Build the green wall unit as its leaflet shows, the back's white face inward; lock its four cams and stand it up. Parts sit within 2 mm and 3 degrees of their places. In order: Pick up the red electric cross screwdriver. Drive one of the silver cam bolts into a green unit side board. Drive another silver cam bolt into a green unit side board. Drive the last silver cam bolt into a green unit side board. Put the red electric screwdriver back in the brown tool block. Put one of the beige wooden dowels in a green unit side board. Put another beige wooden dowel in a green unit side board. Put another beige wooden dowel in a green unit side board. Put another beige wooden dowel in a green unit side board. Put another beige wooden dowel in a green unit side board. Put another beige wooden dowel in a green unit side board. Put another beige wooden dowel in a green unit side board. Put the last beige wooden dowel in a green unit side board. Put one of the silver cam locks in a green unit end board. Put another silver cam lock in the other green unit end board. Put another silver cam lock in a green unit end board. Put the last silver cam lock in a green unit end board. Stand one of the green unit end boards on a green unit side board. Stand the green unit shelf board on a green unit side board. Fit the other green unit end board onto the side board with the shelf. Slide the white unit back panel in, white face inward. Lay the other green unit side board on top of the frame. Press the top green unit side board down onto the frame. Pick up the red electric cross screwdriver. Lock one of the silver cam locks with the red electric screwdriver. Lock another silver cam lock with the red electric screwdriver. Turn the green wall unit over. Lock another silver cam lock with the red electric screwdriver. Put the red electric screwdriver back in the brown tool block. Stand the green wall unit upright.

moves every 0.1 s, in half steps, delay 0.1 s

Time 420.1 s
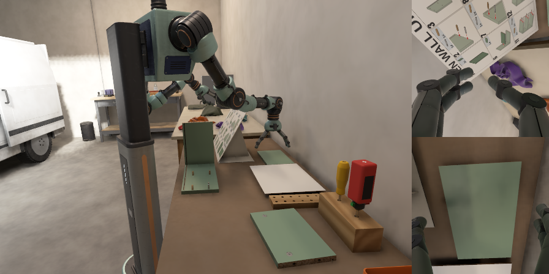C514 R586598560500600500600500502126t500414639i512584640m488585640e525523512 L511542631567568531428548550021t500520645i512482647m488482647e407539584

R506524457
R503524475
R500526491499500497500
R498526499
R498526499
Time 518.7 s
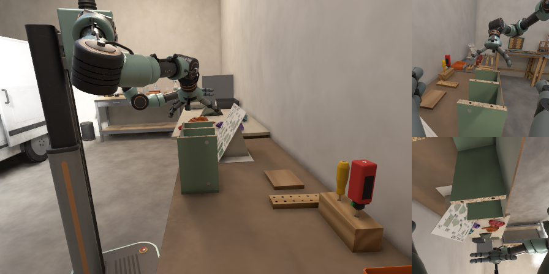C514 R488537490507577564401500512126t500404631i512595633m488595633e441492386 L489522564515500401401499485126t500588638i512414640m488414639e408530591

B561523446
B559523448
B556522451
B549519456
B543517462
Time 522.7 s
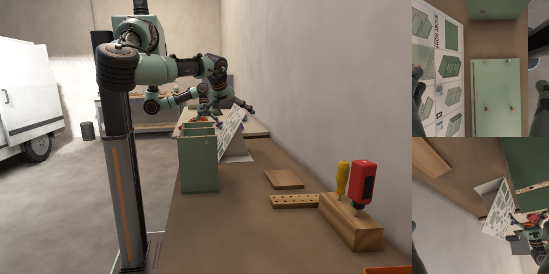C514 R520537489525577559408500540126t500404631i512595633m488595633e445492403 L495576586502595468400502503126t500588638i512414640m488414639e417540604

L456566528536492503500
L460562526534492503500
L470556519526494502500
L483546512514498501500
L493526507506500499500
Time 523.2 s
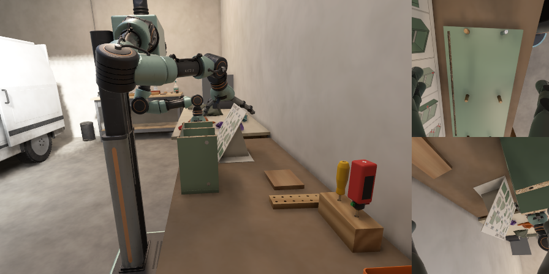C514 R520537489526577559408500540126t500404631i512595633m488595633e445492403 L485594593501600497400500496126t500588638i512414640m488414639e406536587

L498508504
hold
hold
hold
L499510512
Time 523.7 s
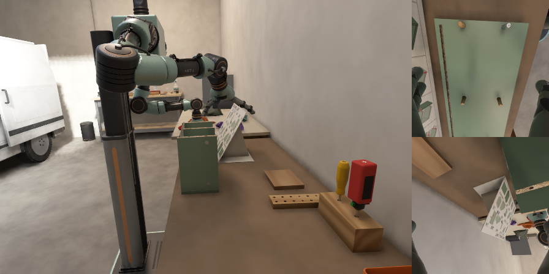C514 R521537489525577559408500540126t500404631i512595633m488595633e445492403 L484597594501600500400501496126t500588638i512414640m488414639e405536586

L500522524500498502500
L498524526
L498524524
L499524514
L498526504500500498500
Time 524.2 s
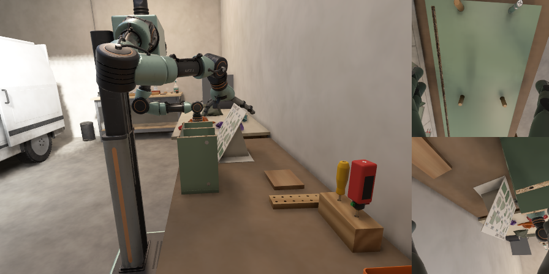C514 R521537489525577559408500540126t500404631i512595633m488595633e445492403 L485603600500600500400500495126t500588638i512414640m488414639e406537593

L498530500
L496532500
L498528500
L498524500500500498500
L498514502
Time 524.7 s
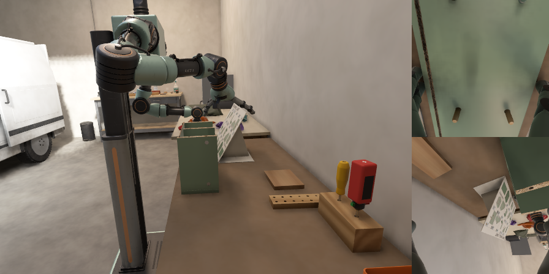C514 R521537489525577559408500540126t500404631i512595633m488595633e445492403 L485611599500600500400500495126t500588638i512414640m488414639e406537594

hold
hold
Lt500493504i500505503m500504503
Lt500485508i500513507m500512507
hold
Li500513506m500514506
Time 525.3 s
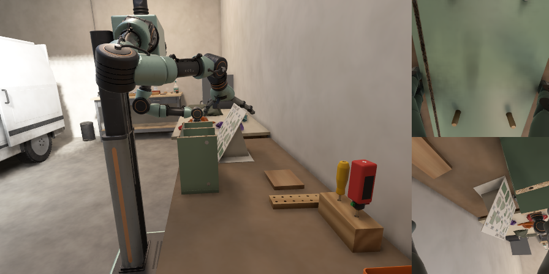C514 R520537489526577559408500540126t500404631i512595633m488595633e445492403 L485611599501600500400501495126t500586639i512417641m488416641e407537594

Lt500493503i500505502m500505502
Lt500480508i500515506m500515506
Lt500466511i500525508m500525508
Lt500462511i500529509m500529509
hold
Lt500463510
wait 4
L498500502496500500500
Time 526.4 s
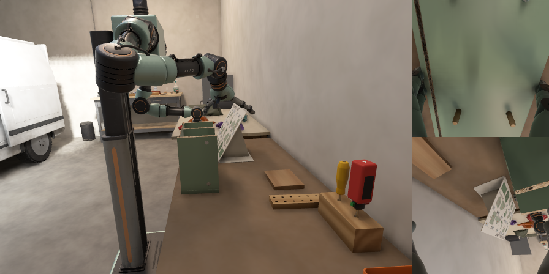C514 R520537488526577559408500540126t500404631i512595633m488595633e445492403 L485611599501600500400501495126t500583640i512419642m488419642e406537594

L498490502492500499500
L498474502486500499500
L498460502480500500500
L498450504474500498500
L499444506470500499500
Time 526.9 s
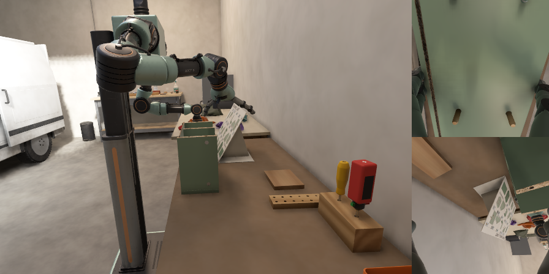C514 R521537489525577559408500540126t500404631i512595633m488595633e445492403 L485605599501599488400501495126t500583641i512419642m488419642e405537602

L499440510468500499500
L499442512468500499500
L497446514466502499500
L497448516466502499500
L498450520468500499500
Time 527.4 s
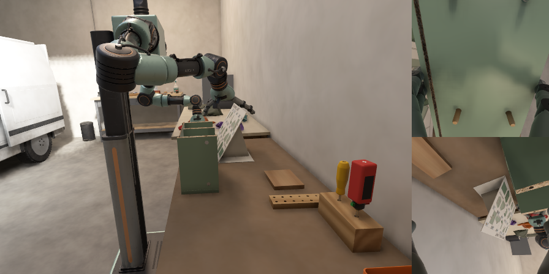C514 R521537489525577559408500540126t500404631i512595633m488595633e445492403 L485591601502592460400500496126t500583641i512419642m488419642e405528631

L496452522468500497500
L496454524466500497500
L496456526468500499500
L497458530468500499500
L497462530468500499500
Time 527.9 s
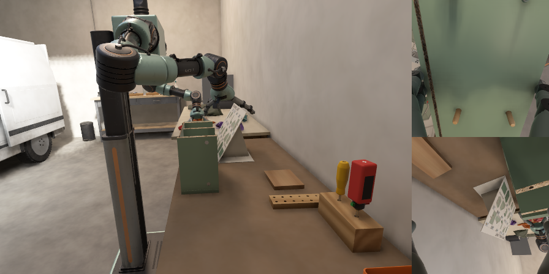C514 R521537489525577559408500540126t500404631i512595633m488595633e445492403 L484579607503576435400500496126t500583641i512419642m488419642e409508657

L495462533466500499500
L497462532468500499500
L497466534468500497500
L495468539468500497500
L496470539468500499500
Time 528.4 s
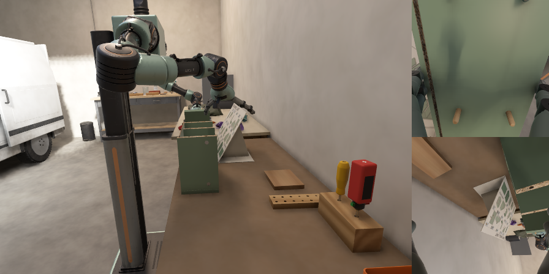C514 R521537489525577559408500540126t500404631i512595633m488595633e445492403 L484570616504553416400500496126t500583641i512419642m488419642e413498665

L495470539468500499500
L496470539468500499500
L496468541470500499500
L496462541470500497500
L494458541470500497500
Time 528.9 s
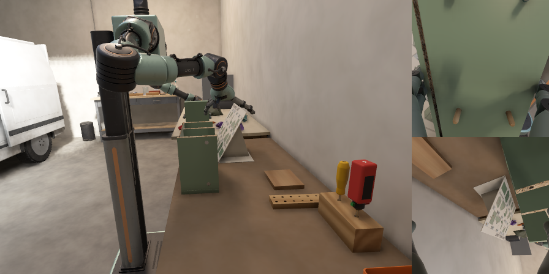C514 R521537489525577559408500540126t500404631i512595633m488595633e445492403 L484562627504527404400500495126t500583641i512419642m488419642e416503662

L495454537474500498500
L495452529478500500500
L496458520482500500500
L497468514488500499500
L499482506494500499500
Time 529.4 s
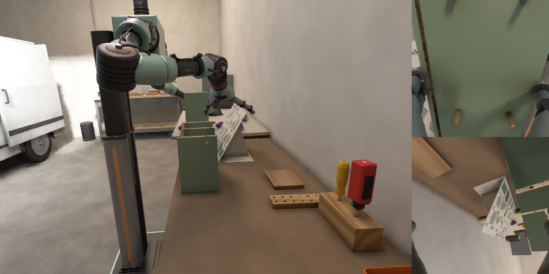C514 R521537489526577559408500540126t500404631i512595633m488595633e445492403 L483550636505505400400500495126t500583641i512419642m488419642e420505662

hold
L498496498
hold
hold
hold
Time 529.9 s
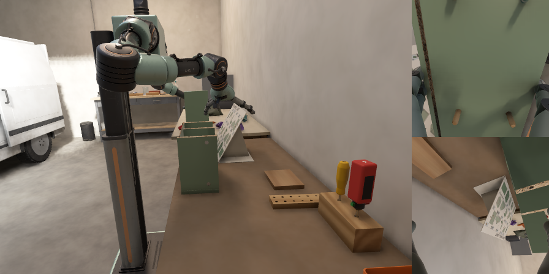C514 R521537489525577559408500540126t500404631i512595633m488595633e445492403 L483549636505504400400500495126t500583641i512419642m488419642e420505662

hold
L498498496
hold
Lt500465510i500529509m500529509
hold
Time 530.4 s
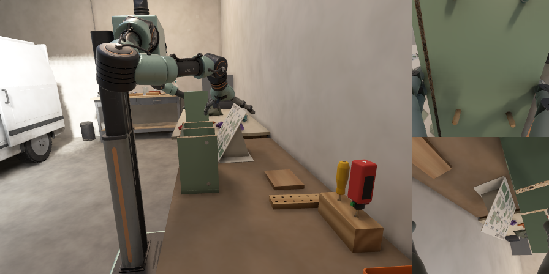C514 R521537489525577559408500540126t500404631i512595633m488595633e445492403 L483549636505504400400500495126t500583641i512419642m488419642e420505662

hold
B498500500
B491498500
B481496500
B471494501
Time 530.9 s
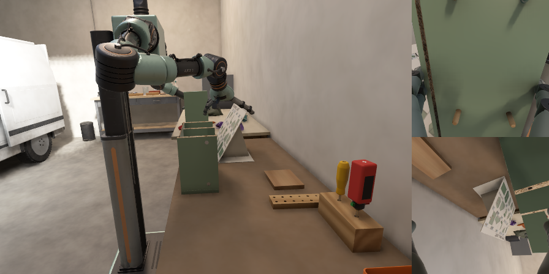C514 R519537489525577559408500540126t500404631i512595633m488595633e443492403 L482550636505504400400500495126t500583641i512419642m488419642e419505662

B462492501
B454490501
B447488501
B442487501
B436486501
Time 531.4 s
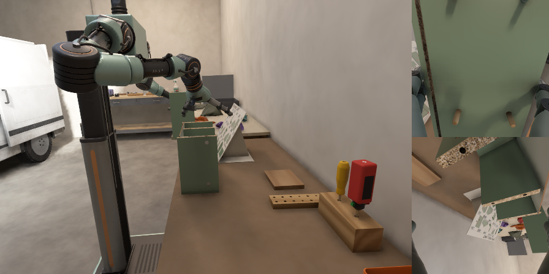C514 R496537482525577559408500539126t500404631i512595633m488595633e423491397 L457549629505504400400500495126t500583641i512419642m488419642e398505656

B434486502
B432485502
B432485501
B434486501
B435486501
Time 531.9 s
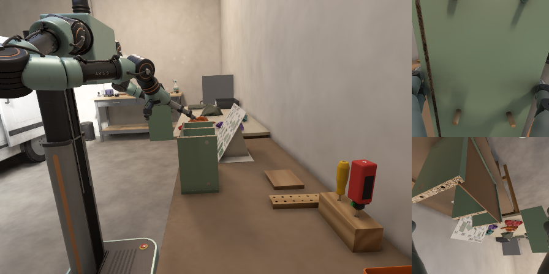C514 R460537472525577559408500539126t500404631i512595633m488595633e389492387 L422549619506504400400500494126t500583641i512419642m488419642e363505645

B441487502
B446488501
B455490501
B462492501
B470494501
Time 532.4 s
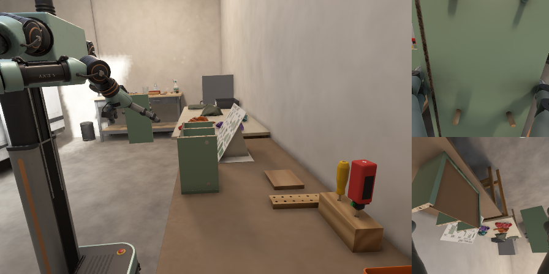C514 R432536464525577559408500539126t500404631i512595633m488595633e360492378 L392549610506504400400500494126t500583641i512419642m488419642e333505636

B479496500
B489497500
hold
hold
hold
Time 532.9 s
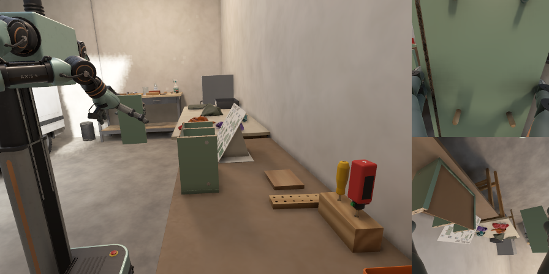C514 R425537462525577559408500539126t500404631i512595633m488595633e351492375 L385549608507504400400500493126t500583641i512419642m488419642e323505633

hold
hold
hold
hold
hold
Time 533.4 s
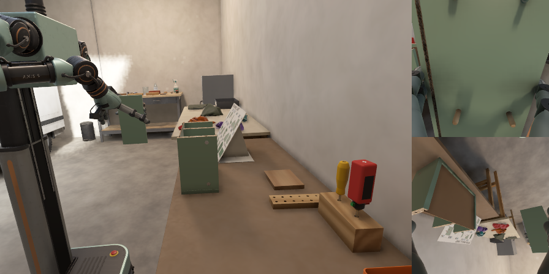C514 R425537462525577559408500539126t500404631i512595633m488595633e351492375 L386549608506504400400500494126t500583641i512419642m488419642e323505634

hold
hold
R496500498 L498498498
R496510498e500512500 L496508498e500510500
R498526498e500530500 L496524498e500526502
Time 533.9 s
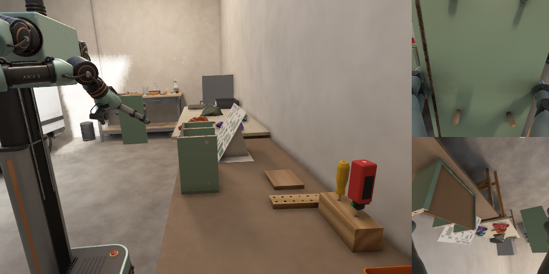C514 R425537462525577559408500539126t500404631i512595633m488595633e351492375 L386549608506504400400500494126t500583641i512419642m488419642e323505633

R498540498e500546502 L498538498e500540500
R500542498e498548502 L500540498e500544500
R498536498e502536498 L500534500e498536502
R498522498e504520498 L498520500e498524502
hold
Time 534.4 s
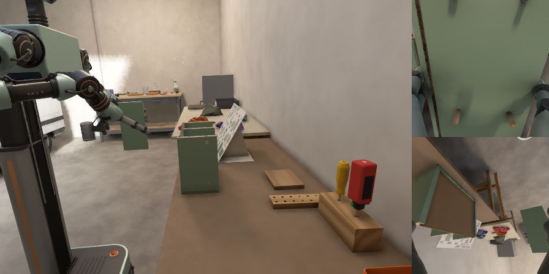C514 R426547462525577559408500539126t500404631i512595633m488595633e351502375 L386560608507504400400500493126t500583641i512419642m488419642e323515633

hold
hold
hold
hold
R504494500505506508500 L505490492
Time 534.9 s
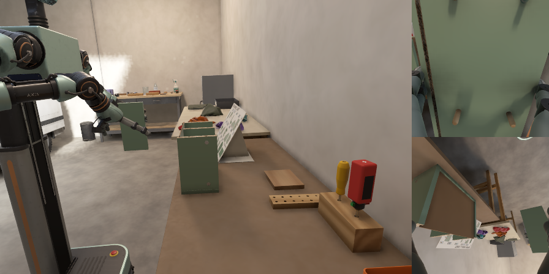C514 R426548462525577559408500539126t500404631i512595633m488595633e351503375 L386560608506504400400500494126t500583641i512419642m488419642e323516633

R510488501507512515500 L515484485500502500500
R514484503510516523500 L526476476502504500500
R518482505512518529500 L536468469502504498500
R520480504512518531500 L545458460502506498500
R522478504512518531500 L551452454
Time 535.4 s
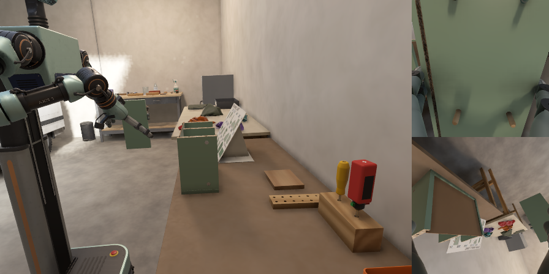C514 R429544463518575563415479549126t500404631i512595633m488595633e353515382 L392555603504504400400501496126t500583641i512419642m488419642e324516634

R521480506512518529500 L554450452502504500500
R521480506510518531500 L556448450502504498500
R521480506510518531500 L556448450502504498500
R523478508510518531500 L554448448504504498500
R525480508510516531500 L552448448
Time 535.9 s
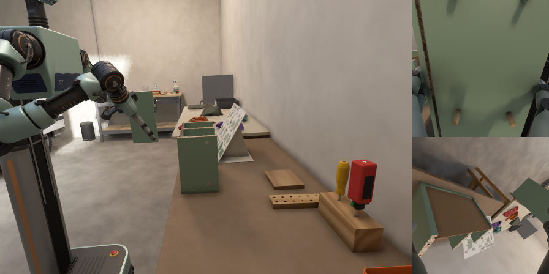C514 R436539465508572569434451558126t500404631i512595633m488595633e363528394 L407542590499506400400501501126t500583641i512419642m488419642e331520632

R525480508510516531500 L554446450504502498500
R523480508511516533500 L554446450
R523480506509516533500 L552446450504500498500
R523480508509516533500 L552444448504500498500
R523480508508516531500 L552446448504498498500
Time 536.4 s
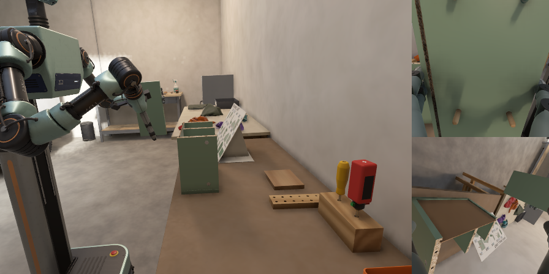C514 R443534468497566575462430560126t500404631i512595633m488595633e375533405 L422529576497510401400503503126t500583641i512419642m488419642e343527625

R523480510510516531500 L550446448504498498500
R525480510511516533500 L550444448504498498500
R525480508509514533500 L550446448504498498500
R525480510509514533500 L552446446504498498500
R525480510508514531500 L550448448504498498500
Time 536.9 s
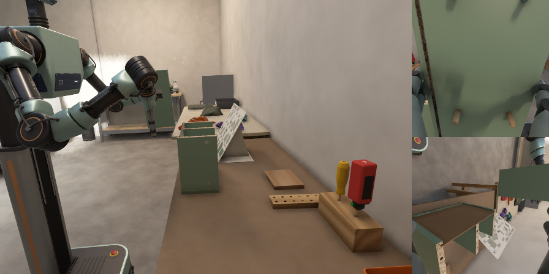C514 R450529471489556582494417556126t500404631i512595633m488595633e385533413 L436515562498513401400504503126t500583641i512419642m488419642e360533614

R523480510508514531500 L548448448504498500500
R523478510507514534500 L550446446504498500500
R523480510507514534500 L550448446504498498500
R525480510509514533500 L550452444
R525480510509514533500 L552454442502498500500
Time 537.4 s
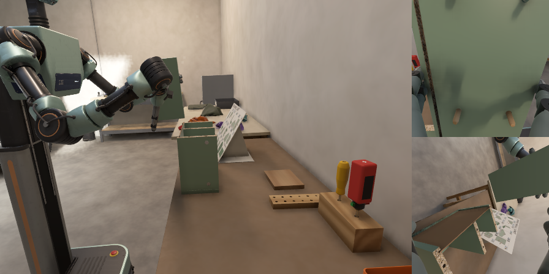C514 R457524474484546588527417548126t500404631i512595633m488595633e393530419 L451503547499516401400505502126t500583641i512419642m488419642e380532599

R525480510509512533500 L552460442500496500500
R523480512509514533500 L553464438498496500500
R523480512509514533500 L553472436494498500500
R523480512507514536500 L553478434492498501500
R525478512507512536500 L555486434490498501500
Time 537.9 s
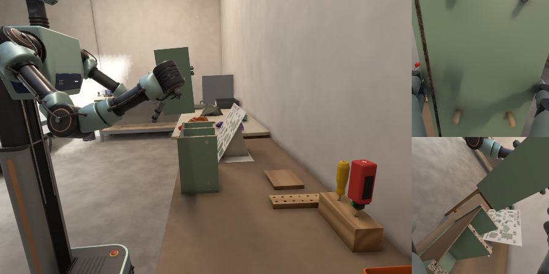C514 R464519476483533593558427536126t500404631i512595633m488595633e399528424 L465494530500514401400504500126t500583641i512419642m488419642e395525582

R525480512509512533500 L553492434490498501500
R525480512509512533500 L553494432490498503500
R523480512507512534500 L549496436490496503500
R523478512507512534500 L542496445490496503500
R523480512509512533500 L533498455492496503500
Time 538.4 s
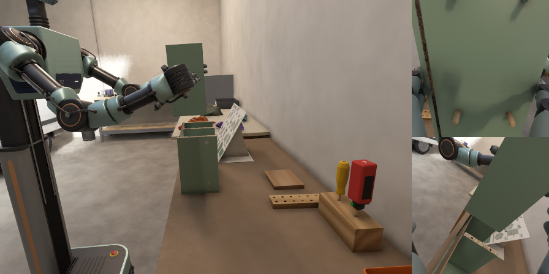C514 R472514479484520597582448524126t500404631i512595633m488595633e404524428 L480493512501505400400501499126t500583641i512419642m488419642e403517568

R523480514509512535500 L525498466494496500500
R523478514507512536500 L516498477496498500500
R525478514507512536500 L507496489498498500500
R523480514509512533500 Lt500466510i500530509
R523480512509512533500
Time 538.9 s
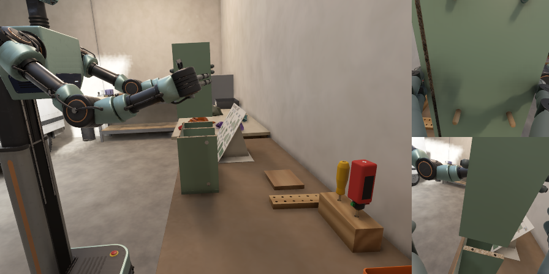C514 R480509483490508599596476512126t500404631i512595633m488595633e407521430 L486494505503501400400500497126t500583641i512419642m488419642e406512563

R523480512509510533500
R517484511506508528500
R511486509504506520500
R504492504503504510500
hold
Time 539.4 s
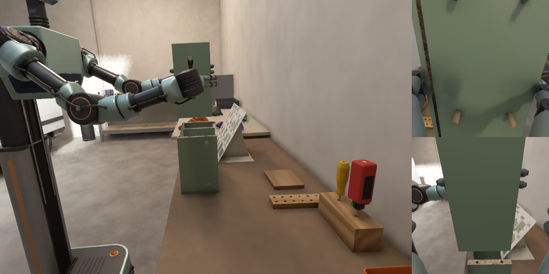C514 R485505485496501600600500504126t500404631i512595633m488595633e409520432 L486494505503501400400500497126t500583640i512420643m488419642e406512563

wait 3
R496496502
L494494502
L492494505
hold
hold
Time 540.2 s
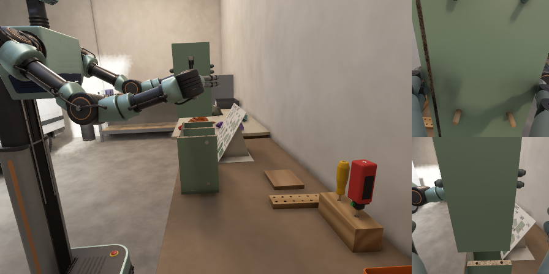C514 R486505485497500600600500503126t500404631i512595633m488595633e409520433 L486493505503501400400500497126t500583640i512420643m488419642e406512564

L496494500
R494498502t500502502i500498501m500498501
R494498521t500503502i500497502m500497502
R493498541502500500500t500502502i500498501m500498501
R494500555504502500500
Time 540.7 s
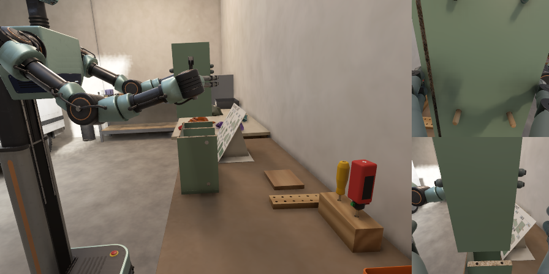C514 R486505486497500600600500503126t500405632i512593634m488593634e409520433 L486493505503501400400500497126t500583640i512420643m488419642e406512564

R494500559
R492500553502502500500
R493498545502500500500
R493498539502500500500
R494496533
